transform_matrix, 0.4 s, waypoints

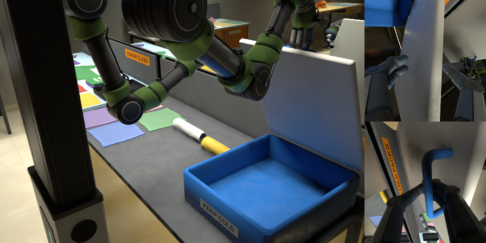R 694 -87 1365, -2 1 -100, -100 0 2, 0, tips 0 -6 144, 12 3 146, -12 2 146. L 687 96 1268, 58 -72 -39, 81 45 37, 69, tips 0 44 145, 12 -42 146, -12 -43 146. Base. Camera -255 -760 1644, 51 75 -42, 82 -58 -4
right matrix: 0.004 -1.000 -0.019 0.694 -1.000 -0.004 0.006 -0.087 -0.006 0.019 -1.000 1.365; gripper: 0.000; thumb: 0.000 -0.006 0.144; index: 0.012 0.003 0.146; middle: -0.012 0.002 0.146
left matrix: 0.095 0.813 0.575 0.687 0.531 0.447 -0.719 0.096 -0.842 0.374 -0.389 1.268; gripper: 0.069; thumb: 0.000 0.044 0.145; index: 0.012 -0.042 0.146; middle: -0.012 -0.043 0.146
base: 0.000 0.000 0.000

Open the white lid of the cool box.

right matrix: 0.004 -1.000 -0.020 0.694 -1.000 -0.004 0.007 -0.087 -0.007 0.019 -1.000 1.365; index: 0.012 0.001 0.146; middle: -0.012 0.000 0.145
left matrix: 0.095 0.813 0.575 0.688 0.531 0.447 -0.720 0.095 -0.842 0.374 -0.389 1.268; gripper: 0.044; thumb: 0.000 0.031 0.145; index: 0.012 -0.029 0.146; middle: -0.012 -0.030 0.146
